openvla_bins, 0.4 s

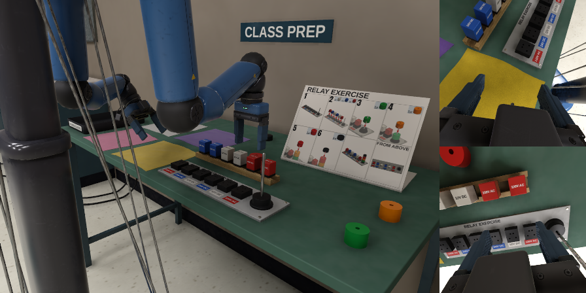R 91 -13 982, -1 95 31, 70 23 -68, 78. L -244 -51 1199, 57 82 -9, -51 27 -82, 94. Base. Camera 436, 1 -95 -31

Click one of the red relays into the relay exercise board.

163 135 148 128 128 129 152 128 128 128 128 128 128 255 128 128 128
